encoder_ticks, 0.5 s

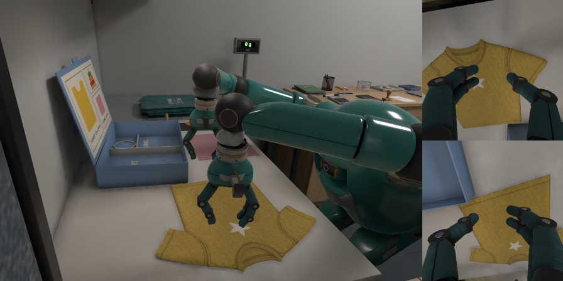R joints 139 43 -71 69 101 -105 -110, 594 -39 873, -1 1 -100, -98 18 1, 46, tips 0 -33 146, 12 31 147, -12 31 147. L joints 151 68 -102 78 -65 93 27, 610 238 861, -1 0 -100, 98 -18 -1, 46, tips 0 32 145, 12 -31 147, -12 -31 147. Torso joints 225. Base. Camera 777 671 1243, -25 -88 -40, -97 26 4
3627,2532,1243,2833,3199,849,798,46,0,-33,146,12,31,147,-12,31,147,3761,2827,892,2932,1304,3105,2360,46,0,32,145,12,-31,147,-12,-31,147,225,0,0,2048

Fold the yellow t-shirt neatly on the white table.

3638,2439,1235,2634,3149,845,525,47,0,-32,146,12,31,147,-12,31,147,3751,2812,880,2909,1302,3090,2498,47,0,32,146,12,-31,147,-12,-31,147,225,0,0,2048
